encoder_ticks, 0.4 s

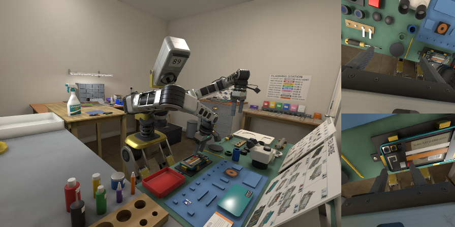R joints 106 10 -113 104 -65 68 -95, 317 12 48, -23 1 -97, -4 -100 0, 52. L joints 124 49 -100 99 -66 102 -129, 419 228 258, 0 0 -100, 0 -100 0, 110. Torso joints 335. Base. Camera 707 -707 430, -63 75 -22, 76 65 6
3249,2164,767,3231,1310,2822,972,52,3457,2603,907,3172,1301,3206,576,110,335,0,0,2048

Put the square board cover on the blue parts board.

3236,2158,758,3225,1298,2813,972,52,3457,2603,907,3172,1301,3206,576,110,335,0,0,2048
